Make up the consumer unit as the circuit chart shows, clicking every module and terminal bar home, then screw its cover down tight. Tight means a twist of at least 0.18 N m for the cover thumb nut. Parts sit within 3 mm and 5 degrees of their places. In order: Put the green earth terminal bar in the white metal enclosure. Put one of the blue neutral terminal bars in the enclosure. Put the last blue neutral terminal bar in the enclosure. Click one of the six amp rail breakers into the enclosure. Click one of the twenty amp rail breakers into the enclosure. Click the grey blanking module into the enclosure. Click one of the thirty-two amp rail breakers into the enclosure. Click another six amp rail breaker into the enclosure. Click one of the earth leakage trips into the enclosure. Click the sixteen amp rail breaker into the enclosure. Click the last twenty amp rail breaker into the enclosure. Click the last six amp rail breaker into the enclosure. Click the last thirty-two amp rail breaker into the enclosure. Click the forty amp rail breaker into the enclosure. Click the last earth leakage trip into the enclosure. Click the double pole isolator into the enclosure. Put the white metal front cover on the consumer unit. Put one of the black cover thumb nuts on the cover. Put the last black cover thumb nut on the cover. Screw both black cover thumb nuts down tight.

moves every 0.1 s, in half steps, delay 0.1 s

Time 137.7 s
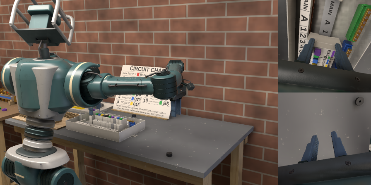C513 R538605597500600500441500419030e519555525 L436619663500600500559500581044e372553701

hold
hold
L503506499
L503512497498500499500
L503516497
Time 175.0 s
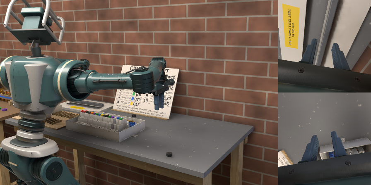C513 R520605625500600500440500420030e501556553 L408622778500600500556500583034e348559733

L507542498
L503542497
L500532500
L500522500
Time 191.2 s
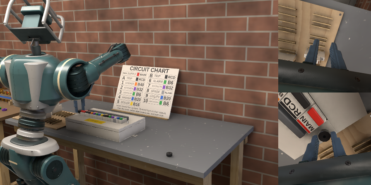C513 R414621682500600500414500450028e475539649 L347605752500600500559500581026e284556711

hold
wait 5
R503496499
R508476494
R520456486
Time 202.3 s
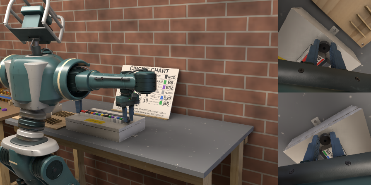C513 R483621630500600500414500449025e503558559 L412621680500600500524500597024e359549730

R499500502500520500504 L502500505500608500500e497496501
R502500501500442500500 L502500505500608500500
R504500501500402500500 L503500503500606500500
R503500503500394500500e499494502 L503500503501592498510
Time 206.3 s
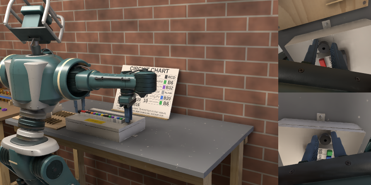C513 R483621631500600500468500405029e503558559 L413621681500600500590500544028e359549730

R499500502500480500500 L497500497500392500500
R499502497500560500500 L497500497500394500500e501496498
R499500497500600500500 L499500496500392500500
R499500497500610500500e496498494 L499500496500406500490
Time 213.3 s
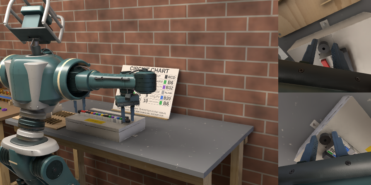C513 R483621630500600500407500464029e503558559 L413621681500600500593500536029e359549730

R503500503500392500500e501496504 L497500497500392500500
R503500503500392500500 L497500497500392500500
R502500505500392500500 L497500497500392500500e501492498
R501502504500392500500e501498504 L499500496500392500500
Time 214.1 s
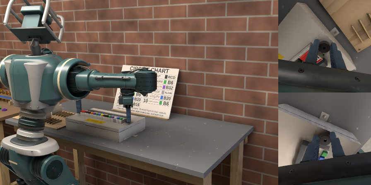C513 R483621631500600499495499400025e504557560 L412621680500600500507500600025e359548730

R499500497500610500500 L501502504502606501493
R497500497500608500504 L502502505500608500504
R497500497500608500500e499496497 L502502505500608500500e497502501
R496500499500606500500 L503502503500606500500
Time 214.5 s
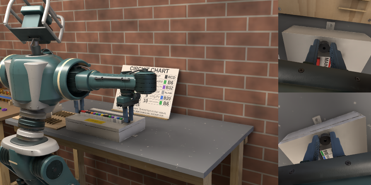C513 R483621630500600500426500433025e503558559 L413621680500600500575500567025e358549730

R496500499500594500510 L503502503500592500510
R499500502500520500504 L501502503501520498504e501494498
R502500501500442500500 L498500499501442498500
R504500501500400500500 L497498497500402500500
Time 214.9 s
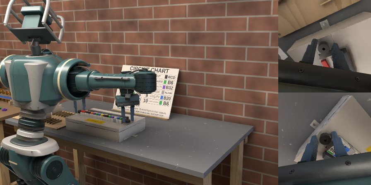C513 R483621630500600500407500464029e503558559 L413621681500600500593500536029e359549730

R504500501500394500500 L497498497499394502500
R502500505500392500500e501494504 L497500497499392502500
R502500505500392500500 L498500495500392500500
R502500505500394500500 L499500496500394500500
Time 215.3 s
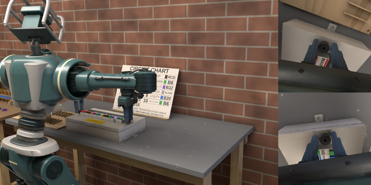C513 R483621631500600500459500409029e503558559 L412621680500600500542500591029e358549730

R501500504500406500489 L499500496500406500489e503494499
R500500500500480500500 L500500500500480500500
R499500496500560500500 L501500503500560500500
R499500496500600500500 L501500504500600500500
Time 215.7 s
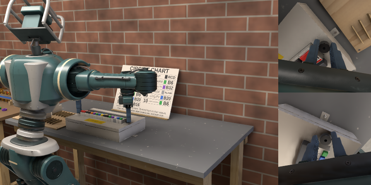C513 R483621631500600500494500400029e504558560 L412621680500600500507500600024e359548730

R499500497500606500500 L502500505500606500500
R497502497500608500500e499494496 L502500505500608500500e497496501
R496502499500606500500 L503500503501606498500
R496502499500606500500 L503500503501606498500
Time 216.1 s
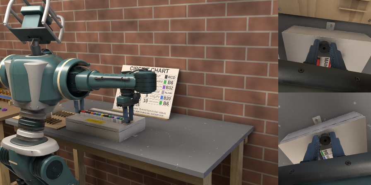C513 R483621630500600500426500433025e503558559 L412621681500600500574500567024e359549730

R496502501500594500504 L503500503500594500510
R499502502500522500500 L501500503500522500504
R501500503500442500500 L498500499500442500500
R504500501503400499500 L497500497500400500500e501494498
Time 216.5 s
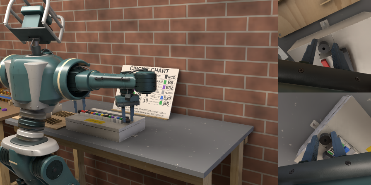C513 R483621630500600499407500464029e503558559 L413621681500600500593500536029e359549730

R504500501503394499500 L497500497500394500500
R503500503500392500500e499494502 L497500497500394500500
R502500505498392499500 L497500497500392500500
R502500507500392500500 L499500496500392500500
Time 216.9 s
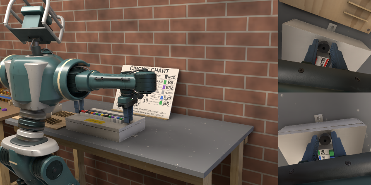C513 R483621630500600500450500414029e503558559 L412621680500600500551500586028e358549730

R501500504500400500500 L499500496500400500500
R501500503500436500500 L499500496500436500500e503494499
R500500500500476500500
L500500500499496502500
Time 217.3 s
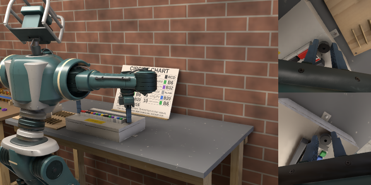C513 R483621631500600500515500401029e504558560 L412621680501600500485500599028e359549730

hold
hold
R501500498500544500489 L501500503501544498490
R499500496500588500500 L501500504501588498500
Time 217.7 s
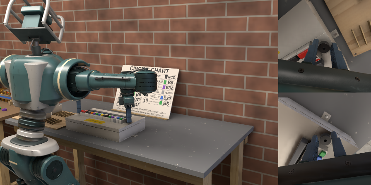C513 R483621631500600500512500401029e504558560 L412621680500600500488500599027e359548730

R499500496500604500500e498498495 L501500504500606500500
R497500497500606500500 L501500504502608501500
R497500497500608500500 L502500505500606500500
R496500499500608500500 L502500505500608500500
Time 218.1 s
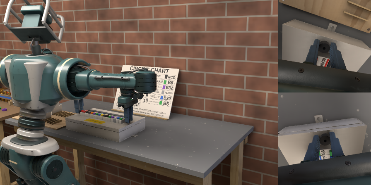C513 R483621630500600500440500420023e503558559 L412621680500600500560500580024e359549730

R496500499500608500500 L503500503500608500500
R496500501500592500510 L503500503500592500510e500498500
R499500502500520500505e500494500 L501500503500520500504e501494498
R503500503500442500500 L498500499500442500500
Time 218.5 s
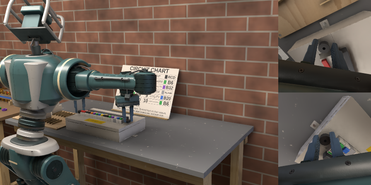C513 R482621630500600500403500475027e503558559 L413621681500600500597500525034e359549730

R505500504500402500500 L497500497500402500500
R501500503500392500500 L497500497500392500500
R503500503500392500500 L497500497500392500500e500496500
R503500503500392500500 L497500497500392500500
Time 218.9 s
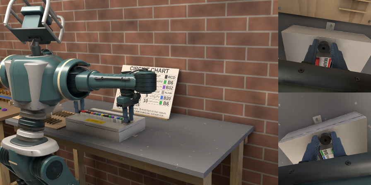C513 R483621630500600500442500419028e503558559 L412621681500600500558500581028e358549730

R501500504500392500500 L499500496500392500500
R501500504500408500490 L499500496500408500490
R499500502500480500500 L501500498500480500500e503496499
R501500498500558500500 L499500502500558500500
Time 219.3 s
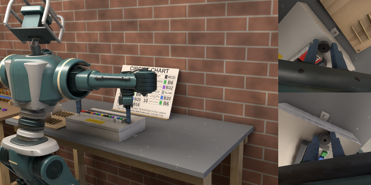C513 R483621631500600500506500400025e504558560 L412621680500600500495500600026e359549730

R501500496500600500500 L501500504500600500500
R499500496500608500493 L502500505500608500500
R499500497500608500504e499494496 L502500505500606500493e501504498
R499500497500608500500 L503500503500608500504e500496500
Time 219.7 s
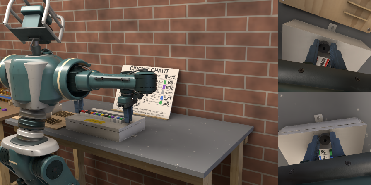C513 R483621630500600500441500420025e503558559 L412621680500600500560500580025e359549730

R497500497500608500500 L503500503501608498500
R496500499500592500510 L503502503501592498510
R500500500500520500504 L502500501500520500504
R502500501500442500500 L498500499500442500500
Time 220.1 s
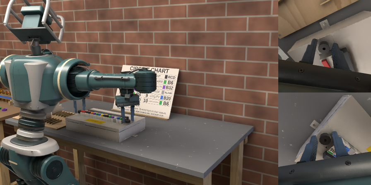C513 R482621630500600500403500475035e503557559 L413621681500600500597500525035e359549730

R504500501500402500500 L497500497500402500500e497494501
R503500503500392500500 L495500496500392500500
R502500505500392500500 L497500497500392500500
R502500505500394500500 L499500497500394500500
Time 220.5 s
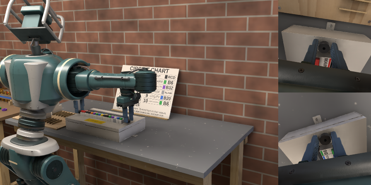C513 R483621630500600500442500419029e503557559 L412621680500600500558500581029e358549730

R502500505500392500500 L499500496500392500500e505498498
R501500503500406500489 L499500496500408500489
R500500500500480500500 L500500500500480500500
R499500497500560500500 L501500503500558500500
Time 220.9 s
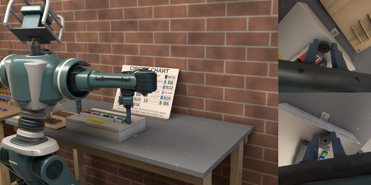C513 R483621631500600500503500400027e504558560 L412621680500600500498500600028e359549730

R499500497500600500500 L501500504500598500500e501498498
R499500497500608500500e497496497 L502500505500608500500
R497500497500606500500 L502500505500608500500
R496500499500602500500 L503500503500604500500
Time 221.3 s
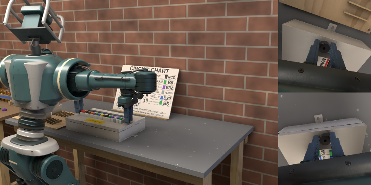C513 R483621630500600500440500420024e503558559 L412621680500600500560500580023e359549730

R496500499500578500500 L503500503500578500500
R498500499500552500500 L501500503500552500500
R497500501500540500500 L501500503500538500500
R497500501500536500500 L501500503500534500500
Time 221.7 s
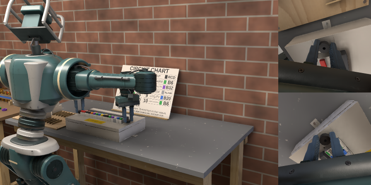C513 R483621630500600500408500460024e503558559 L413621681500600500592500539023e359549730

R497500501500536500500 L501500503500534500500
R499500502500526500510 L501500503500526500510
R501500503500476500504 L499500502500478500505
R504500501500424500500 L498500499500424500500e498494499
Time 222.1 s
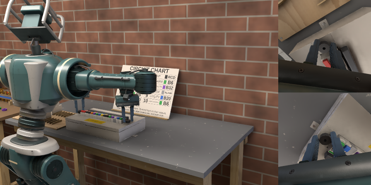C513 R482621630500600500402500478029e503558559 L413621681500600500598500522028e359550730

R504500501500398500500e500494500 L495500496500398500500e501494496
R504500501500392500500 L496500494500394500500
R502500505500392500500 L497500497500392500500
R501502504500394500500 L499500497500392500500
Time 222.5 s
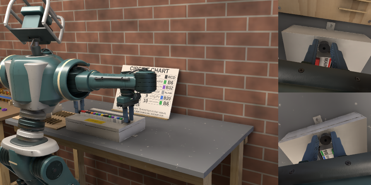C513 R483621630500600500434500425028e503557559 L412621680500600500566500575028e359549730

R501500504500392500500 L499500496500392500500e505494498
R501498503500406500490 L499500496500408500490
R502500501500480500500 L500500500500480500500
R501500498500560500500 L499500502500558500500
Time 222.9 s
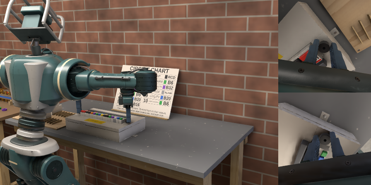C513 R483621631500600500506500400024e504557560 L412621680500600500495500600025e359548730

R501500498500600500500 L501500504500600500500
R499500497500608500500 L501500504500608500500
R499500497500608500500e497496497 L502500505500606500493
R497500497500608500500 L502500505500606500504
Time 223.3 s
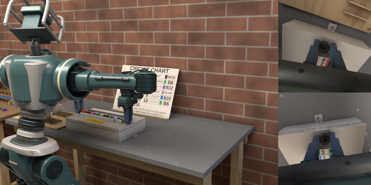C513 R483621630500600500440500420023e503558559 L412621680500600500560500580025e358549730

R497500497500608500500 L503500503500608500500
R496500499500592500510 L503500503500594500510
R500500500500520500505 L501500503500522500504e501494498
R502500501500442500500e499498502 L498500499500442500500
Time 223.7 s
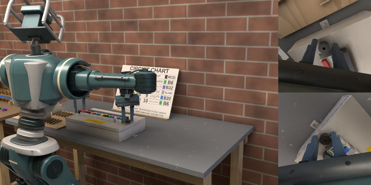C513 R482621630500600500403500475030e503558559 L413621681500600500597500525034e359550730

R504500501500402500500 L497500497500400500500
R505500504500392500500 L497500497500392500500
R503502503500392500500 L497502497500392500500
R502500505500392500500 L499500497500392500500
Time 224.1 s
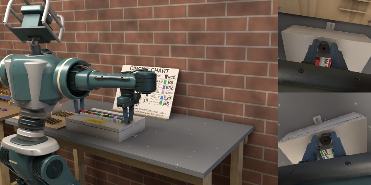C513 R483621630500600500442500418028e503558559 L412621680500600500558500581029e359549730

R501500504500394500500e502494505 L499500496500394500500e506496496
R501500504500406500490 L499500496500406500490
R499498502500480500500 L498500499500480500500
R499500497500558500500 L499498504500558500500
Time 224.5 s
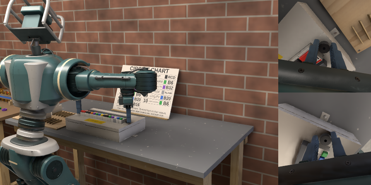C513 R483621631500600500503500400028e504557560 L412622680500600500498500600026e359549730

R499500497500600500500 L501498504500600500500
R499500497500608500500 L501498504500608500493
R497500497500608500493 L502498505500608500504e503496497
R496500499500608500504 L503498503500608500500
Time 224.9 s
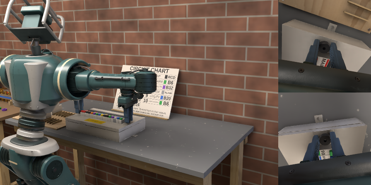C513 R483621630500600500449500414025e503558559 L412622680500600500552500586024e359550730

R496500499500608500500e498496499 L503498503500606500500
R496500499500594500510 L503498503500594500510
R499500502500522500504 L501498503500520500504
R502500501500442500500 L498500499500440500500
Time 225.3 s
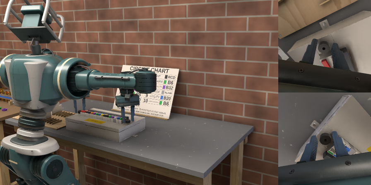C513 R482621630500600500403500475035e503558559 L413621681500600500597500524034e359549730

R504500501500400500500 L497500497500400500500
R503500503500392500500 L495502496500392500500e498496499
R502500505500392500500e501494504 L497502497500392500500e501494498
R502500505500392500500 L498500495500394500500
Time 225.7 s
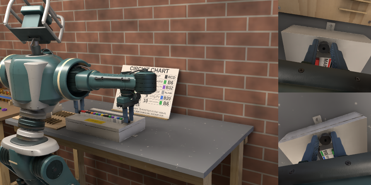C513 R483622630500600500442500419029e503558559 L412622681500600500558500582028e359549730

R502498505500392500500 L499498496500394500500
R501500503500400500500 L499500496500400500500
R499500502500436500500 L501500498500436500500
L500500500500476500500
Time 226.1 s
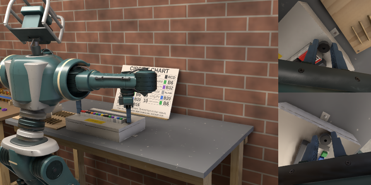C513 R483621631500600500505500400029e504557560 L412621680500600500495500600028e359549730

R500500500 L500500500
hold
hold
hold
R501500498500544500489 L499500502500544500490e501492498
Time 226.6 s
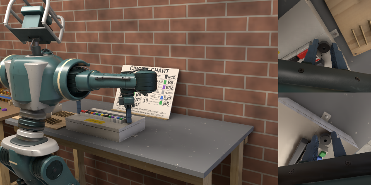C513 R483621631500600500515500401029e504558560 L412621680500600500485500599028e359549730

R499500496500586500500 L501500504500588500500
R498500495500606500500 L501500504500606500500
R497500497500608500500 L502500505500606500500
R497500497500608500500e497498497 L502500505500608500500
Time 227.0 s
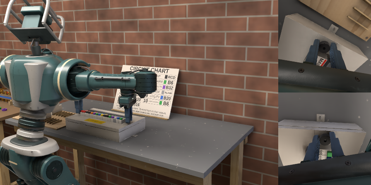C513 R483621630500600500457500410023e504558559 L412622680500600500543500590025e359549730

R496500499500608500500 L503500503500608500493
R496500501500606500500 L503500503500606500504
R496500501500592500510 L503500503500592500510
R499500502500520500505 L501500503500522500504e503494497
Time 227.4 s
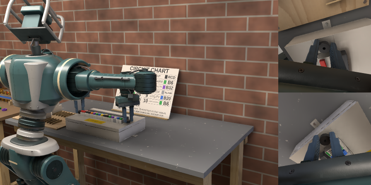C513 R483621629500600500406500465023e503558559 L413622681500600500594500534029e359550730

R501500503500442500500e497496501 L498500499500442500500
R503500503500402500500 L497500497500402500500
R503500503500394500500 L495500496500392500500
R503500503500392500500 L497500497500392500500
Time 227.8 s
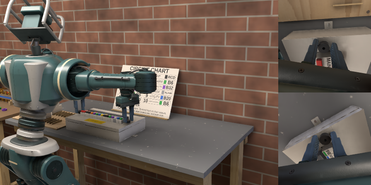C513 R483621630500600500420500439028e503558559 L413621681500600500580500560028e359549730

R503500503500392500500 L499500497500392500500
R502500505500392500500e501494504 L499500496500392500500e505496498
R501500504500406500490 L499500496500406500490
R499500502500480500500 L500500500500480500500
